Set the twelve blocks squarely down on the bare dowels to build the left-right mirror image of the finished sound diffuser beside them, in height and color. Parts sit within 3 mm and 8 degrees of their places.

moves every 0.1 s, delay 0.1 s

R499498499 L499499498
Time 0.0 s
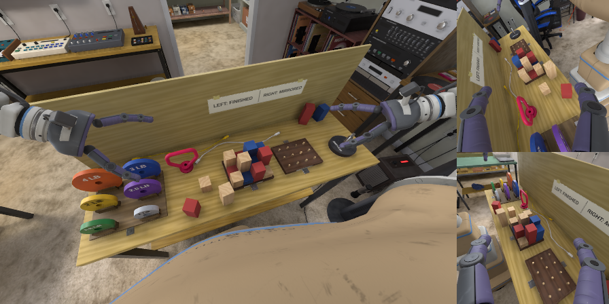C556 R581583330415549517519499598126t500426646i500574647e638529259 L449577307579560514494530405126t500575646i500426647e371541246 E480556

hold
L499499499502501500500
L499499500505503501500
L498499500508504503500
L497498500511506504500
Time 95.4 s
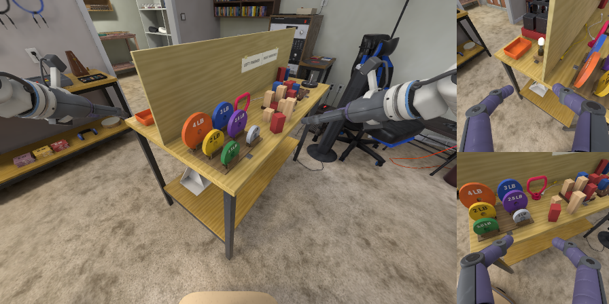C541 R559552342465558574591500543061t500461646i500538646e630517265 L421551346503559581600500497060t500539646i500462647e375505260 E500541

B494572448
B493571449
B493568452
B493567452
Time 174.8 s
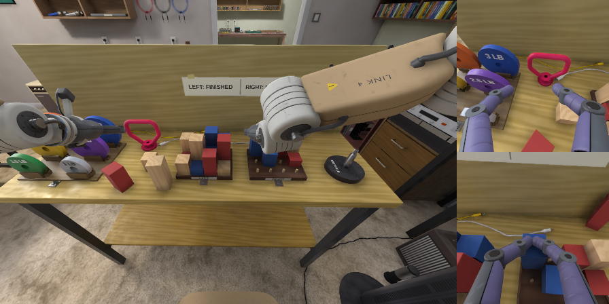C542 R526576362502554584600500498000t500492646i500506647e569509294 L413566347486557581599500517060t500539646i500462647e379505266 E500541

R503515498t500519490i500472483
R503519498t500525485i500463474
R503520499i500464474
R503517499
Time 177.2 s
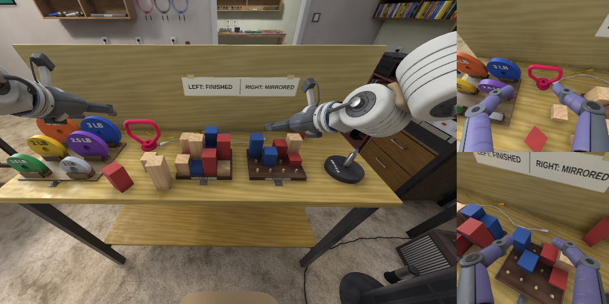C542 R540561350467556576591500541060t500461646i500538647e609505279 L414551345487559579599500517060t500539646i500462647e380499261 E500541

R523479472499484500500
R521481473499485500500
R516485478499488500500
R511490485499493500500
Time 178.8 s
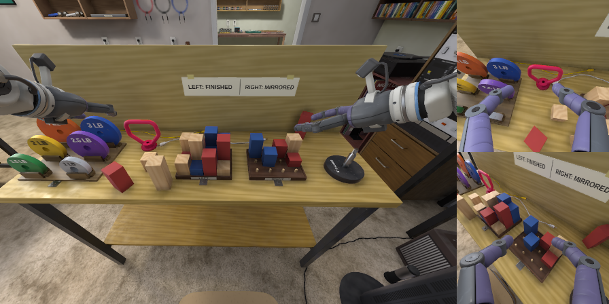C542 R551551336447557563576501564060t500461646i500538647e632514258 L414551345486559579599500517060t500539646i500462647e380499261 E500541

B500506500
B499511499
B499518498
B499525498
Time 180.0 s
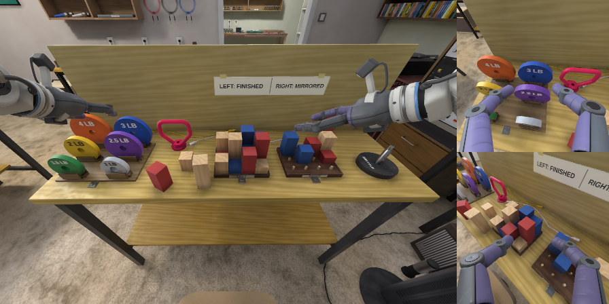C542 R551551336447557563576501565060t500461646i500538647e628514258 L414551345486559579599500517060t500539646i500462647e376499261 E500541

B497566495
B497567494
B497570494
B496572494
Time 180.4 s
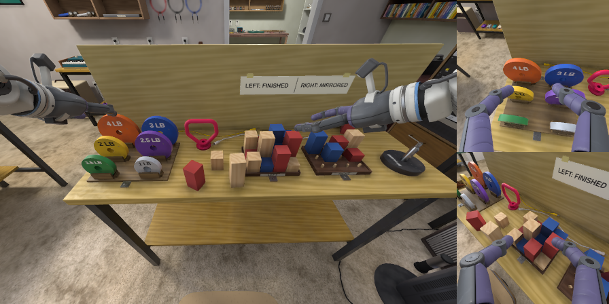C542 R551551336447557563576501564060t500461646i500538647e628514258 L414551345486559579599500517060t500539646i500462647e377499261 E500541

B496573494
B497573494
B497573494
B496572494
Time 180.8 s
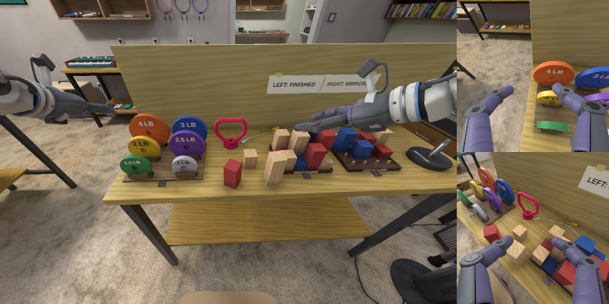C542 R551551336447557563576500564060t500461646i500538647e632514258 L414551345486559579599500517060t500539646i500462647e380499261 E500541

B496571494
B497570494
B497566495
B497564495
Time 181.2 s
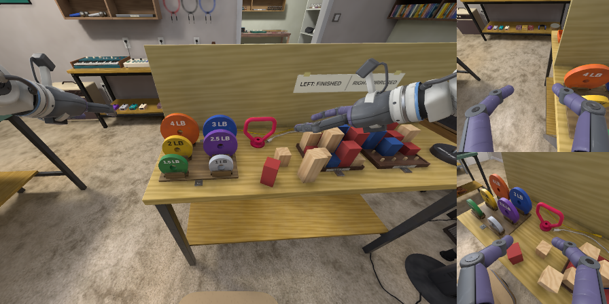C542 R551551336447557563576500564060t500461646i500538647e628514258 L414551345486559579599500517060t500539646i500462647e377499261 E500541

B497561495
B497555495
B497552496
B497547496
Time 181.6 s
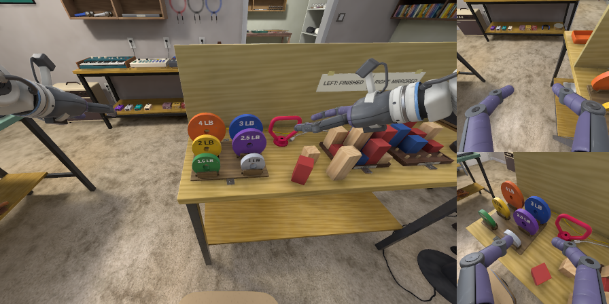C542 R551551336447557563576500564060t500461646i500538647e632514258 L414551345487559579599500517060t500539646i500462647e381499261 E500541

B498542497
B498537497
B498531497
B499526498
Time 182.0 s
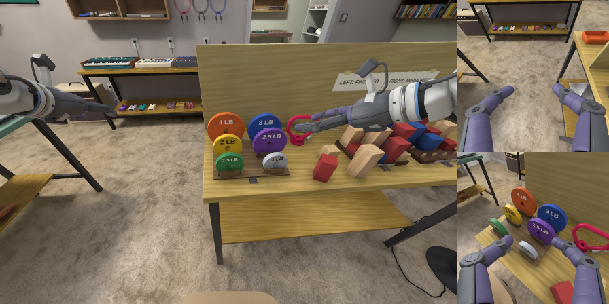C542 R551551336447557563576500564060t500461646i500538647e632514258 L414551345487559579599500517060t500539646i500462647e381499261 E500541

B499521499
B499514499
B500507499
hold
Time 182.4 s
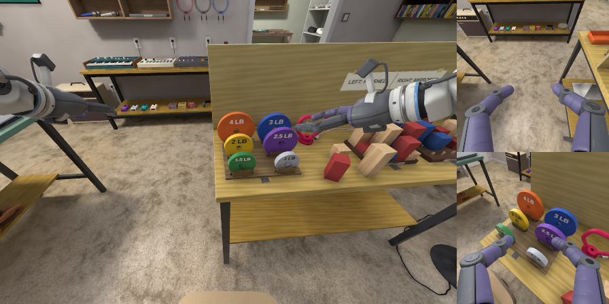C542 R551551336447557563576500564060t500461646i500538647e632514258 L414551345487559579599500517060t500539646i500462647e380499261 E500541

hold
hold
hold
hold
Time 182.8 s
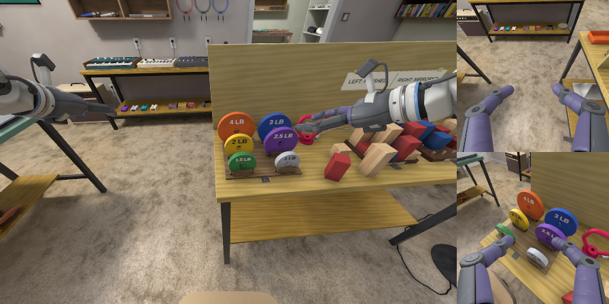C542 R551551336447557562576501564060t500461646i500538647e632514258 L414551345486559579599500517060t500539646i500462647e380499261 E500541

B500502498
B501506495
B501511491
B501516487
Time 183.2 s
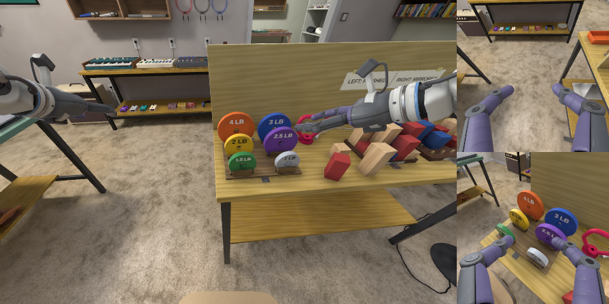C542 R551551336447557563576501564060t500461646i500538647e631514258 L414551345486559579599500517060t500539646i500462647e379499262 E500541

B502521483
B503525480
B504529476
B504533472
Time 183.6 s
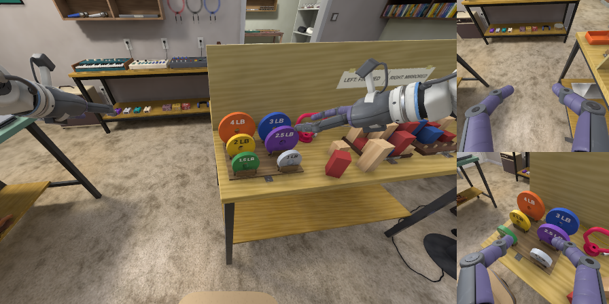C542 R551551336447557563576501565060t500461646i500538647e631514258 L414551345486559579599500517060t500539646i500462647e380499261 E500541

B504538469
B505542466
B506546462
B506549460
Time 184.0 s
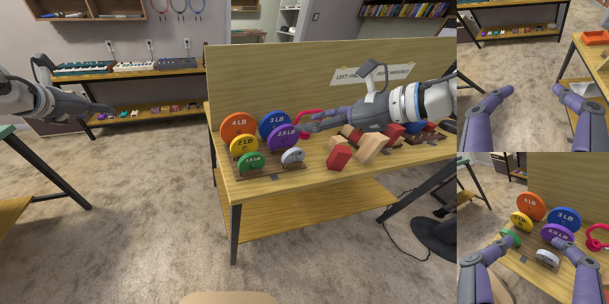C541 R551551336447557563576501564060t500461646i500538647e631514259 L414551345486559579599500517060t500539646i500462647e380499261 E500541

B507554456
B507556454
B508560451
B509563448
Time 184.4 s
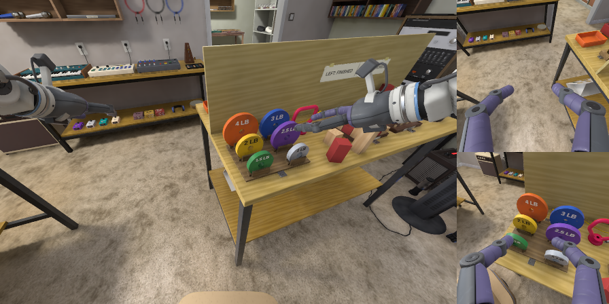C542 R551551336447557563576501564060t500461646i500538647e629514256 L414551345486559579599500517060t500539646i500462647e378499264 E500541

B509564446
B509566446
B510568445
B510571441
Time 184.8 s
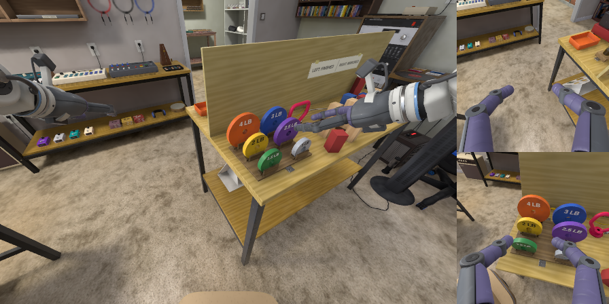C542 R551551336447557563576501564060t500461646i500538647e632514258 L414551346486559579599500517060t500539646i500462647e380499261 E500541

B510571441
B511573440
B511572440
B511573440
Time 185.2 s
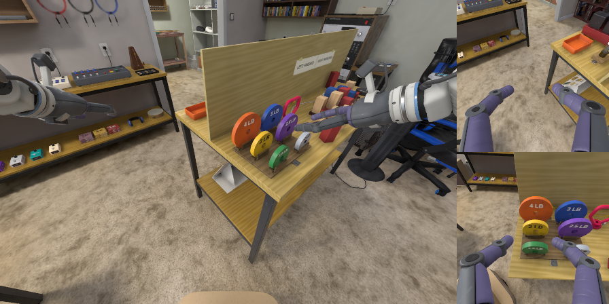C541 R551551336447557563576500564060t500461646i500538647e632514259 L414551346486559579599500517060t500539646i500462647e380499262 E500541

B511574440
B511574439
B510572440
B510571441
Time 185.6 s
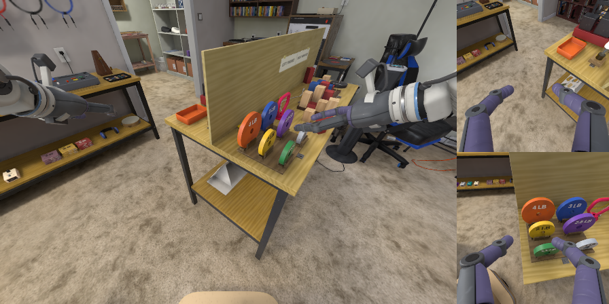C541 R551551336447557563576500564060t500461646i500538647e632514259 L414551346486559579599500517060t500539646i500462647e380499261 E500541

B510569443
B510569443
B510568444
B509566446
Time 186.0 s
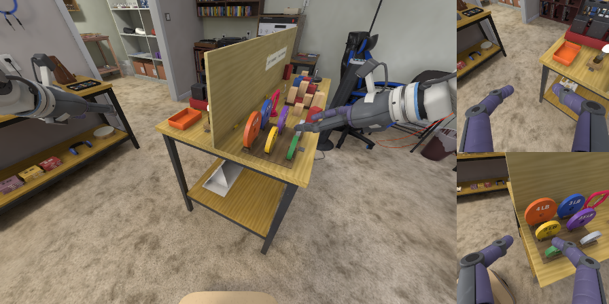C542 R551551336447557563576501564060t500461646i500538647e629514256 L414551346486559579599500517060t500539646i500462647e377499264 E500541

B508562449
B508560450
B508557453
B507553456
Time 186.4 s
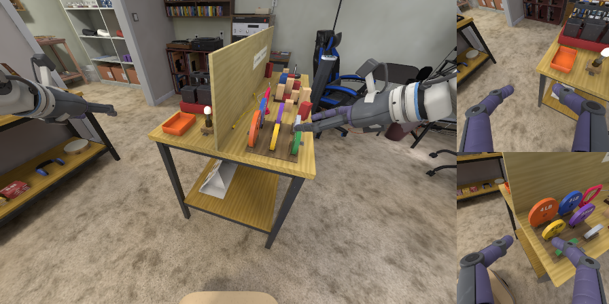C541 R551551336447557563576500564060t500461646i500538647e632514259 L414551346486559579599500517060t500539646i500462647e380499261 E500541

B507551458
B506548461
B505544464
B505540467
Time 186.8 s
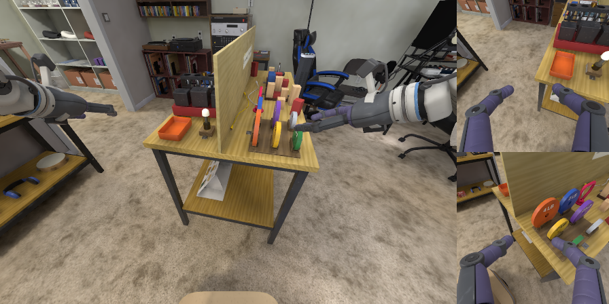C542 R551551336447557563576500564060t500461646i500538647e632514258 L414551345486559579599500517060t500539646i500462647e380499261 E500541

B505535471
B504530475
B503526479
B502522482
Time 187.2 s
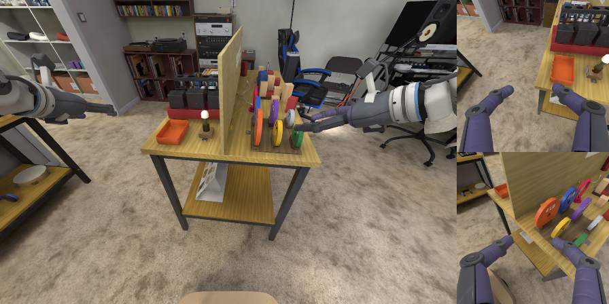C542 R551551336447557563576500564060t500461646i500538647e631514257 L414551345486559579599500517060t500539646i500462647e380499262 E500541

B501518485
B501513489
B501508494
hold
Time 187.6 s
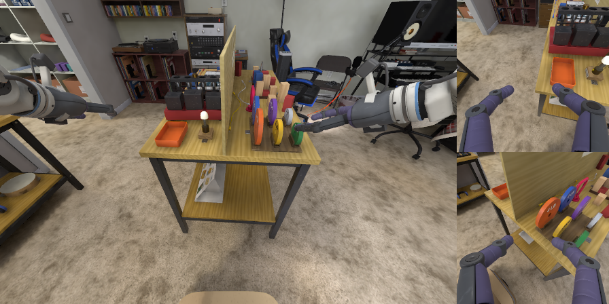C542 R551551336447557563576500564060t500461646i500538647e632514258 L414551345486559579599500517060t500539646i500462647e381499261 E500541

hold
hold
hold
hold
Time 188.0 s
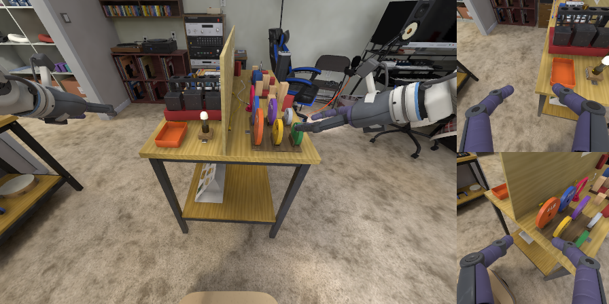C542 R551551336447557563576501564060t500461646i500538647e632514258 L414551345486559579599500517060t500539646i500462647e380499261 E500541

hold
B500502498
B500507496
B501511493
B501515490
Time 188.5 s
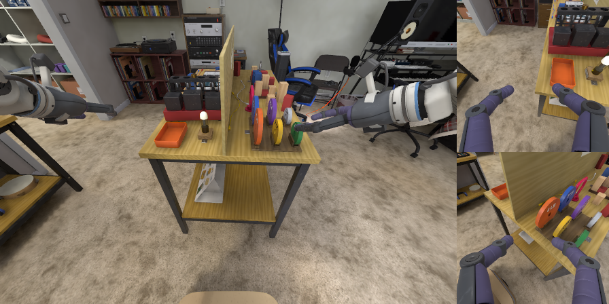C542 R551551336447557562576501564060t500461646i500538647e631514258 L414551345486559579599500517060t500539646i500462647e379499261 E500541

B501520487
B501525484
B502530480
B502533478
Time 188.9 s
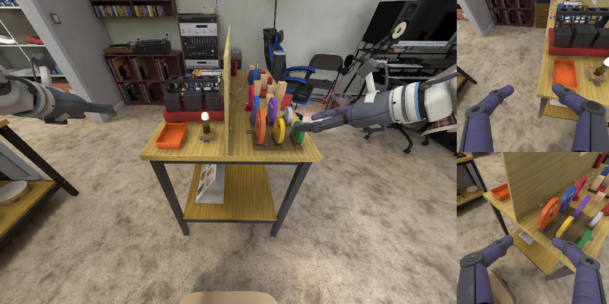C542 R551551336447557562576501564060t500461646i500538647e631514258 L414551345486559579599500517060t500539646i500462647e380499261 E500541

B502537475
B503542473
B503546470
B503549468
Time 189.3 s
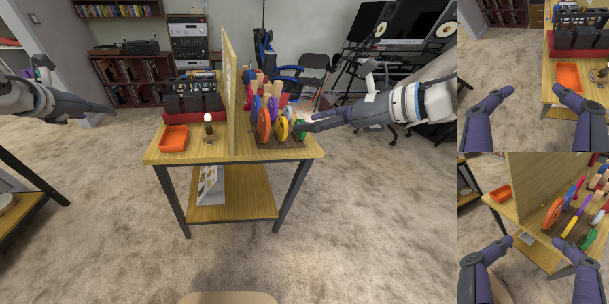C542 R551551336447557563576501564060t500461646i500538647e631514258 L414551345486559579599500517060t500539646i500462647e380499261 E500541

B504552466
B504556463
B504558462
B505562459
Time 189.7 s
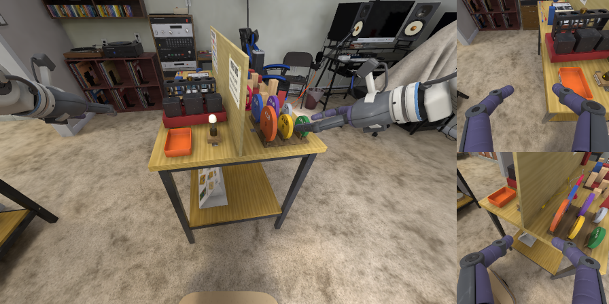C542 R551551336447557563576501564060t500461646i500538647e632514258 L414551345486559579599500517060t500539646i500462647e380499261 E500541

B505563458
B505566457
B505568455
B506570453
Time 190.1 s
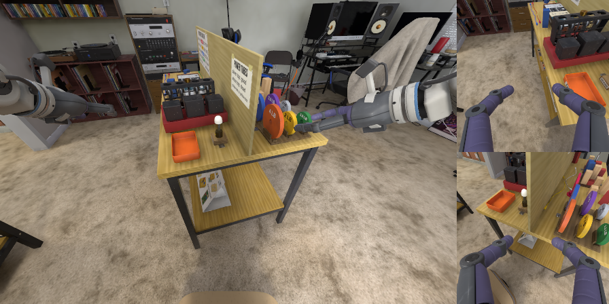C542 R551551336447557563576501564060t500461646i500538647e632514258 L414551346486559579599500517060t500539646i500462647e380499261 E500541

B506571453
B506572453
B506573452
B506574451
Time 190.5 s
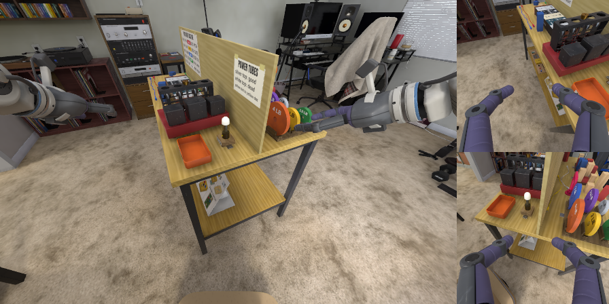C542 R551551336447557563576501564060t500461646i500538647e628514256 L414551346486559579599500517060t500539646i500462647e377499264 E500541

B506574452
B507576451
B507575451
B506574451
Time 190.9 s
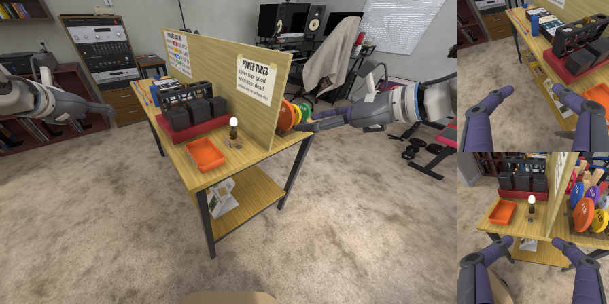C541 R551551336447557563576501564060t500461646i500538647e632514259 L414551346486559579599500517060t500539646i500462647e380499262 E500541

B506573451
B506573452
B506571454
B506569454
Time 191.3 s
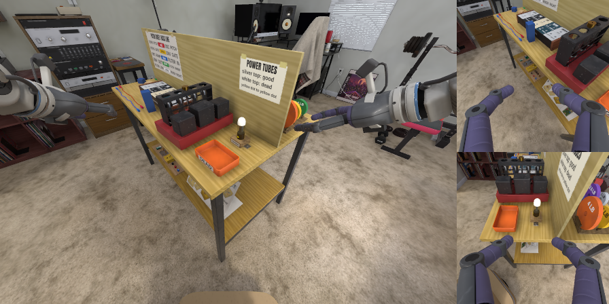C541 R551551336447557563576500564060t500461646i500538647e632514259 L414551346486559579599500517060t500539646i500462647e380499261 E500541

B505565456
B505564458
B505562460
B505560461
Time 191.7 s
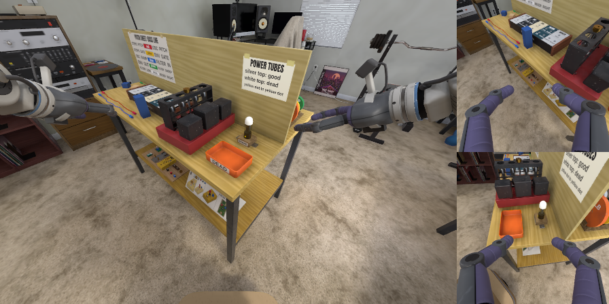C542 R551551336447557563576500564060t500461646i500538647e629514257 L414551346486559579599500517060t500539646i500462647e378499263 E500541

B504555464
B504553465
B503549467
B503546469
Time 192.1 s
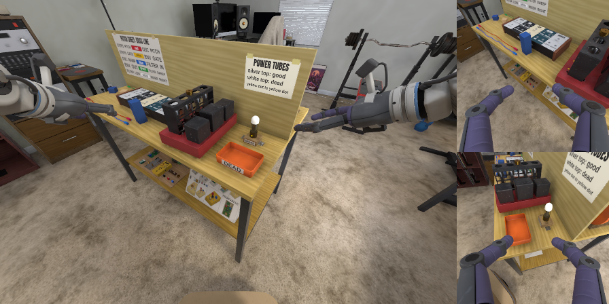C542 R551551336447557563576500564060t500461646i500538647e632514258 L414551345486559579599500517060t500539646i500462647e381499261 E500541

B503542473
B502538476
B502534477
B502530480
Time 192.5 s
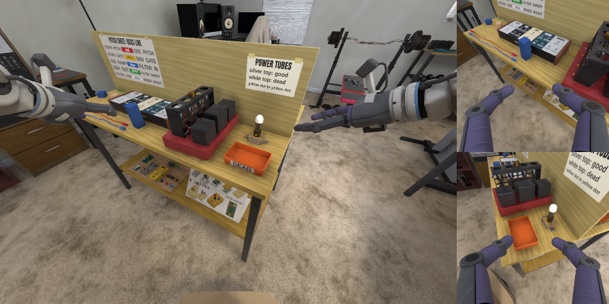C542 R551551336447557563576500564060t500461646i500538647e632514258 L414551345486559579599500517060t500539646i500462647e380499261 E500541

B502526483
B501521486
B501516489
B501512492
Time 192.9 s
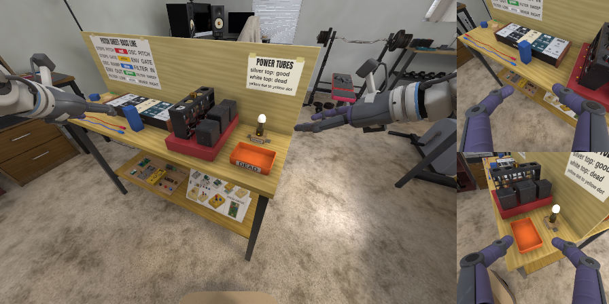C542 R551551336447557563576500564060t500461646i500538647e632514258 L414551345487559579599500517060t500539646i500462647e381499261 E500541

B500507496
hold
hold
hold
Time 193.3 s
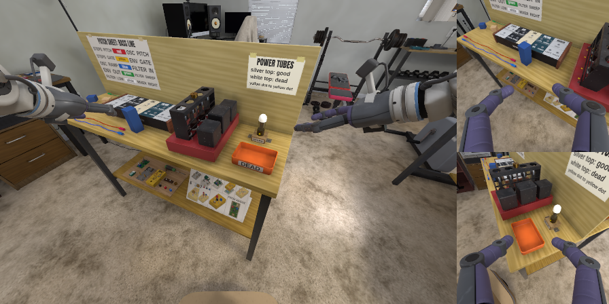C542 R551551336447557563576500564060t500461646i500538647e632514258 L414551345486559579599500517060t500539646i500462647e380499261 E500541

hold
hold
hold
B501504499
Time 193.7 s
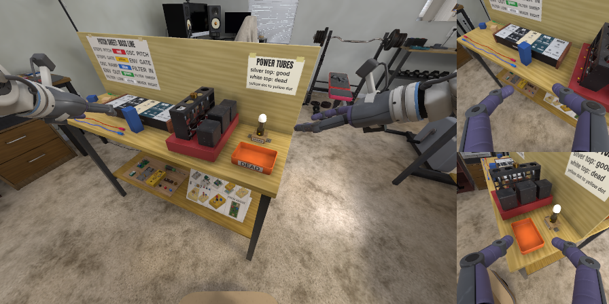C542 R551551336447557562576501564060t500461646i500538647e632514258 L414551345486559579599500517060t500539646i500462647e380499261 E500541

B503510496
B505516493
B507523490
B509531487
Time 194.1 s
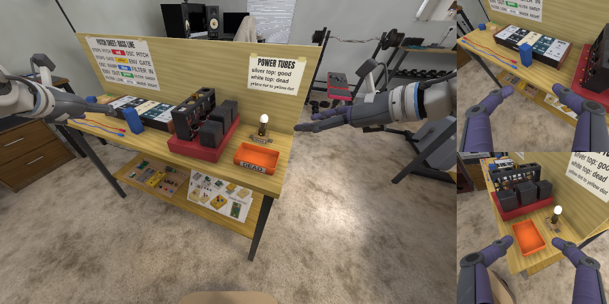C542 R551551336447557562576501565060t500461646i500538647e631514259 L414551345486559579599500517060t500539646i500462647e380499261 E500541

B511536485
B513541482
B515547480
B517553478
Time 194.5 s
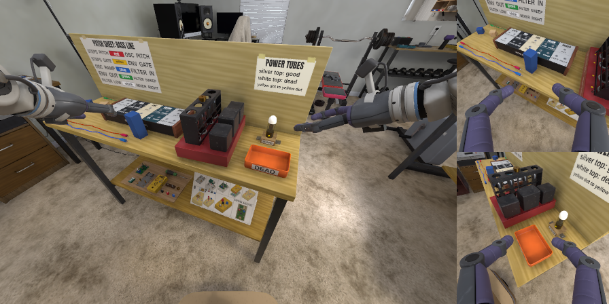C542 R551551336447557563576501565060t500461646i500538647e632514259 L414551346486559579599500517060t500539646i500462647e380499261 E500541

B518556477
B519560475
B520563473
B521565472
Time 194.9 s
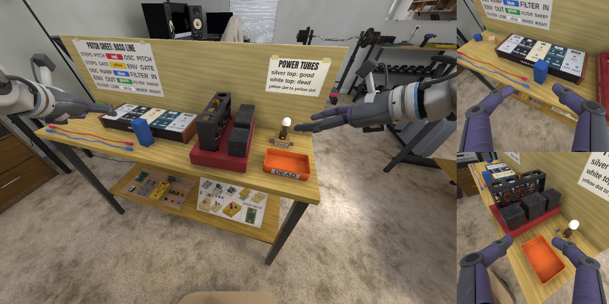C542 R551551336447557563576501564060t500461646i500538647e635514259 L414551345486559579599500517060t500539646i500462647e383499259 E500541

B522566472
B522567472
B522568472
B522568471
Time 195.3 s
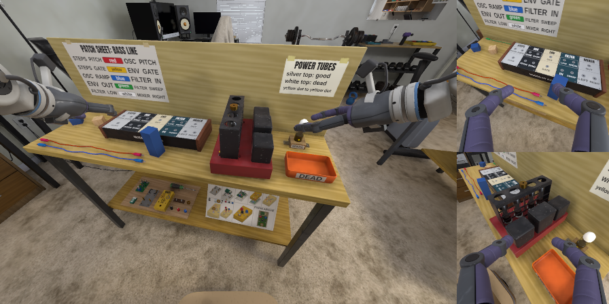C542 R551551336447557563576501564060t500461646i500538647e635514259 L414551345486559579599500517060t500539646i500462647e384499259 E500541

B521566472
B521565473
B519560475
B519558475
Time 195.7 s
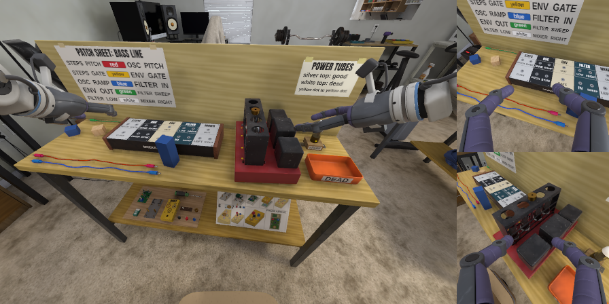C542 R551551336447557563576500564060t500461646i500538647e635514259 L414551345487559579599500517060t500539646i500462647e384499259 E500541

B518555476
B515549479
B514545481
B513541483
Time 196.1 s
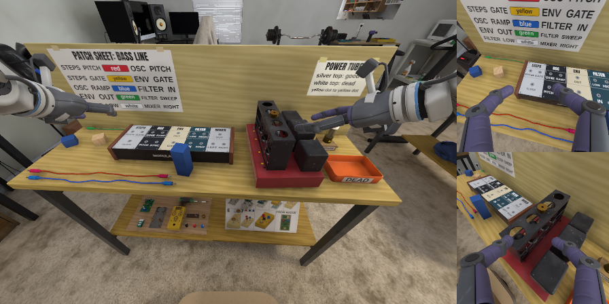C542 R551551336447557563576500564060t500461646i500538647e634514258 L414551345486559579599500517060t500539646i500462647e383499259 E500541

B510534486
B508528488
B506520492
B505514494
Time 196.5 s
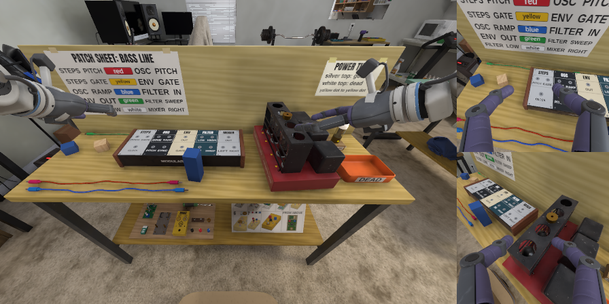C542 R551551336447557563576500564060t500461646i500538647e634514258 L414551345487559579599500517060t500539646i500462647e382499260 E500541

B502507497
hold
hold
hold
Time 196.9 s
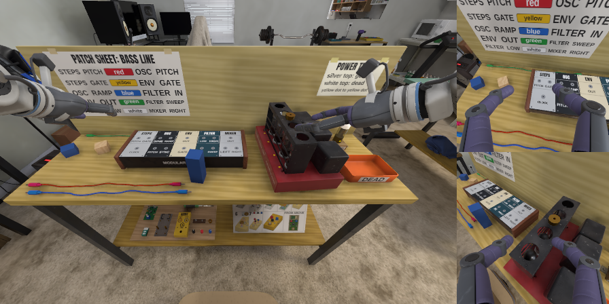C542 R551551336447557563576500564060t500461646i500538647e632514258 L414551345486559579599500517060t500539646i500462647e380499261 E500541

hold
hold
hold
R499498499 L499499499
R493496499500498500500 L493503501500498500500
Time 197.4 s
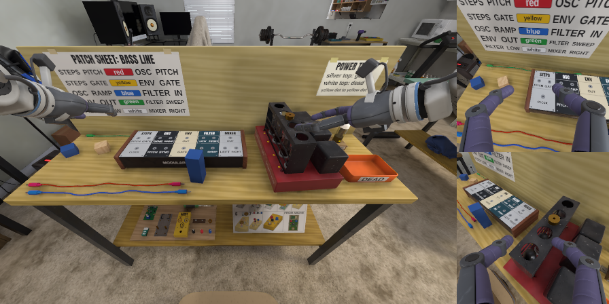C542 R551551336447557562576501564060t500461646i500538647e632514258 L414551345486559579599500517060t500539646i500462647e380499261 E500541

R485494499500496500500 L485508504500496500500
R473498499500492500500 L475513507501495500500
R462502499500489500500 L467517510501493500500
R456506500500488500500 L462520511501491501500
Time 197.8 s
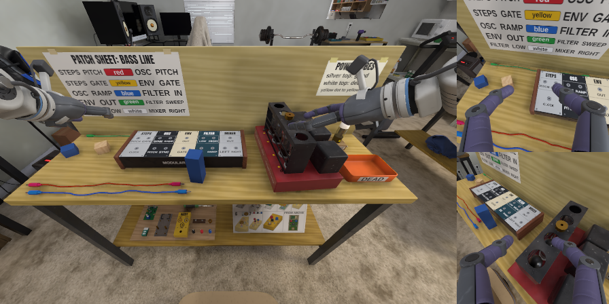C542 R544551336443557559572501569060t500461646i500538647e629512262 L407555348482559579598500522060t500539646i500462647e377503262 E500541

R453509499500487500500 L459523512501491501500
R453510499501486500500e473496529 L459523512502491501500
R452509499501486500500 L458523512502490501500e489528505
R453510499500486500500 L458522512502490501500e490529505
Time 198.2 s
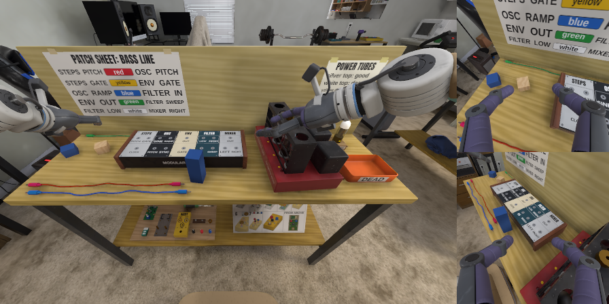C542 R527554336434558548560501580060t500461646i500538647e619510274 L392564352473558577594500533060t500539646i500462647e373511263 E500541

R453510500500487500500 L459522513501491500500e493524504
R453509499500487500500 L460522513501491500500e495523505
R453509499500486501500 L460522513502490501500
R455510500501487501500 L461522512502491501500
